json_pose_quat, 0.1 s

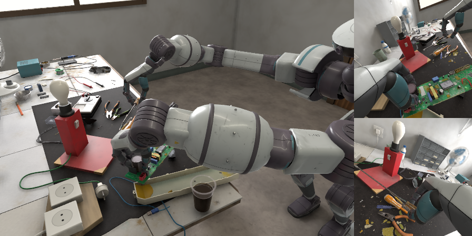R 854 -532 106, 10 11 -99, 87 -49 3, 11, tips 22 41 153, 30 73 154, 5 72 155. L 999 -173 97, -19 -11 -97, -56 83 1, 25, tips 19 -33 153, 29 -79 154, 5 -79 154. Camera 1165 380 603, -41 -74 -53, -86 50 -2
{"right": {"position": [0.854, -0.532, 0.106], "rotation": [0.021, -0.861, -0.503, -0.069], "gripper": 0.011, "thumb": [0.022, 0.041, 0.153], "index": [0.030, 0.073, 0.154], "middle": [0.005, 0.072, 0.155]}, "left": {"position": [0.999, -0.173, 0.097], "rotation": [0.109, 0.290, -0.950, 0.027], "gripper": 0.025, "thumb": [0.019, -0.033, 0.153], "index": [0.029, -0.079, 0.154], "middle": [0.005, -0.079, 0.154]}}

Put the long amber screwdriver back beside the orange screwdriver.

{"right": {"position": [0.833, -0.563, 0.106], "rotation": [0.007, -0.899, -0.435, -0.045], "gripper": 0.000, "thumb": [0.023, 0.061, 0.146], "index": [0.030, 0.062, 0.150], "middle": [0.006, 0.063, 0.151]}, "left": {"position": [0.982, -0.211, 0.099], "rotation": [0.106, 0.253, -0.961, 0.025], "gripper": 0.010, "thumb": [0.023, -0.064, 0.143], "index": [0.029, -0.058, 0.146], "middle": [0.006, -0.069, 0.151]}}
